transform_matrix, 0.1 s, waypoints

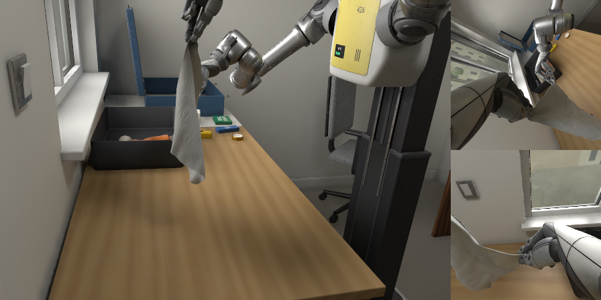R 630 43 295, 19 59 -79, 95 -30 1, 0, tips 18 49 134, 29 56 136, 7 52 135, -11 46 60. L 654 189 482, 39 5 -92, -11 99 0, 0, tips 17 -44 135, 21 -54 136, 7 -48 134, -11 -46 60. Base. Camera 791 1065 551, -24 -90 -36, -97 23 5
right matrix: 0.229 0.955 0.189 0.630 0.752 -0.297 0.589 0.043 0.619 0.007 -0.786 0.295; gripper: 0.000; thumb: 0.018 0.049 0.134; index: 0.029 0.056 0.136; middle: 0.007 0.052 0.135; ring: -0.011 0.046 0.060
left matrix: -0.913 -0.108 0.394 0.654 -0.098 0.994 0.047 0.189 -0.397 0.004 -0.918 0.482; gripper: 0.000; thumb: 0.017 -0.044 0.135; index: 0.021 -0.054 0.136; middle: 0.007 -0.048 0.134; ring: -0.011 -0.046 0.060
base: 0.000 0.000 0.000

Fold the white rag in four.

right matrix: 0.200 0.969 0.143 0.635 0.798 -0.246 0.550 0.032 0.569 0.005 -0.823 0.303; thumb: 0.021 0.076 0.120; index: 0.021 0.039 0.129; middle: 0.005 0.040 0.127
left matrix: -0.906 -0.233 0.354 0.657 -0.215 0.973 0.088 0.192 -0.365 0.004 -0.931 0.480; thumb: 0.021 -0.074 0.121; index: 0.021 -0.037 0.128; middle: 0.005 -0.037 0.127
